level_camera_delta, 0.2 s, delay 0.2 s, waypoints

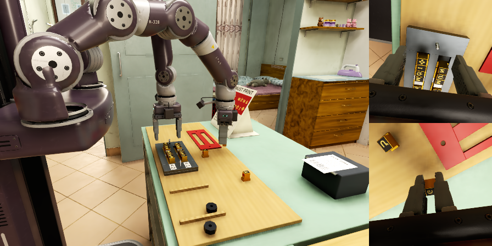R 143 315 726, 0 100 -1, 11 1 99, 17. L -64 302 740, 0 100 0, 97 0 26, 74. Base. Camera 375, 0 32 95, 100 0 0

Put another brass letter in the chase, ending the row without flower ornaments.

R501499501500501500484 L564500588500499501520 B500500499
